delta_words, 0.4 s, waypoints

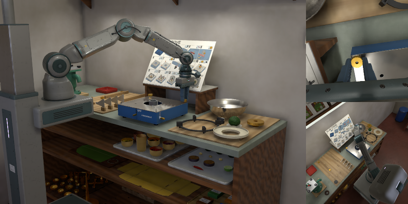R 169 414 1803, -2 100 1, -68 0 -73, 23. Base. Camera 508, 0 23 97, 100 0 0

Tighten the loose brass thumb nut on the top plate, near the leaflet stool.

R right 4 up 1 near 4 tipnear 1 cw 30 open 12 B500500498
